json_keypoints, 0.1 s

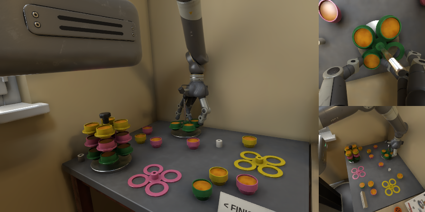R 696 117 65, -8 3 -100, 34 94 0, 43, tips 0 -34 176, 30 95 177, 0 32 178, -30 94 176. Camera -59 -277 324, 76 61 -22, 61 -79 -8
{"arm": {"points": [705.8, 113.7, 184.7, 685.7, 87.9, 65.1, 706.8, 146.8, 65.2], "thumb": [0.0, -34.3, 175.5], "index": [30.3, 94.8, 176.5], "middle": [0.0, 31.6, 177.6], "ring": [-30.3, 94.3, 176.2]}}

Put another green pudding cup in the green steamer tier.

{"arm": {"points": [705.7, 113.6, 184.5, 688.0, 94.7, 64.9, 704.2, 139.8, 64.9], "thumb": [0.0, -29.3, 174.5], "index": [30.3, 94.7, 176.6], "middle": [0.0, 24.6, 176.6], "ring": [-30.3, 94.1, 176.2]}}
